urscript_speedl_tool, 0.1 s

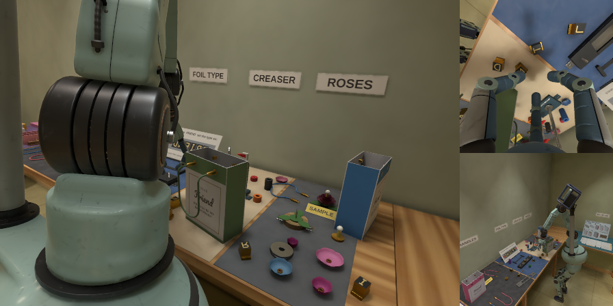R -174 276 694, -1 100 10, 36 -9 93, 43, tips 0 -29 146, 25 15 147, -26 14 146. Base. Camera 396, 2 31 95, 100 -5 0

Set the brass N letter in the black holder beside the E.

speedl(in_tool([-0.080, -0.067, 0.047, 0.26, -0.06, -0.49]), a=5)
rq_move(179)
set_thumb([0.000, 0.000, 0.000])
set_index([0.000, 0.000, 0.000])
set_middle([0.000, 0.000, 0.000])
set_base([0.000, 0.000, 0.00])
